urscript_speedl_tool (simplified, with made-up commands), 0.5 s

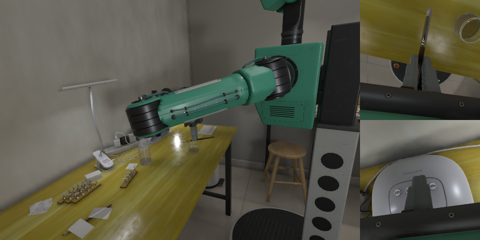R -224 343 1280, -60 71 37, 51 -1 86, 0. L 45 352 861, 6 100 -3, 37 0 93, 7. Base. Camera 1234, -2 29 96, 100 7 0

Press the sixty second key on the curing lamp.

right: speedl(in_tool([-0.010, -0.004, 0.017, -0.01, 0.00, 0.01]), a=5)
right: rq_move(255)
left: speedl(in_tool([0.000, 0.000, 0.000, 0.00, 0.00, 0.00]), a=5)
left: rq_move(255)
set_base([0.000, 0.000, 0.000])
